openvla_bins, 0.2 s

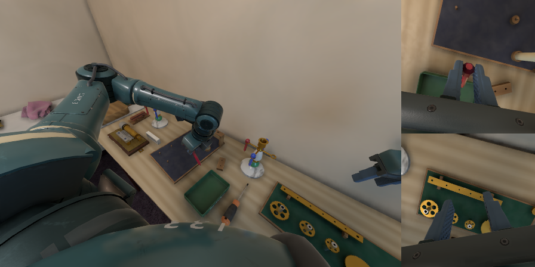R 456 124 366, 6 55 83, 98 14 -16, 44. L -31 61 528, -26 52 81, 69 -49 54, 17. Base. Head 32 42. Camera 577, 0 -74 -67

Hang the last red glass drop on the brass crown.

128 128 128 128 128 128 101 159 128 113 146 145 166 0 128 128 128 128 128
